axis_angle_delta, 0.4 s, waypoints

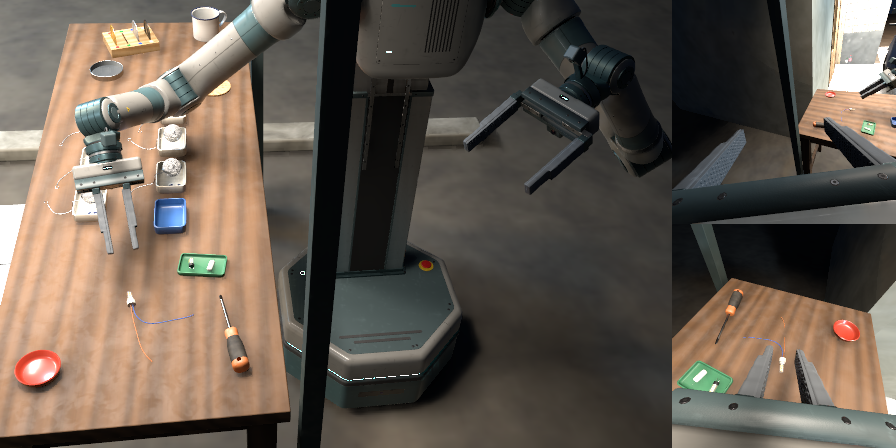R 453 -639 124, 73 14 -67, 18 -98 -2, 36. L 616 16 419, 44 -80 -41, -88 -48 -1, 128. Camera 1546 -446 1148, -73 15 -67, 15 99 6

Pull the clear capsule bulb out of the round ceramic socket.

right position: 1.5 0.0 -6.3; rotation: -0.70 0.49 0.52 1.7
left position: 0.0 0.0 0.0; rotation: -0.92 -0.40 -0.02 0.1
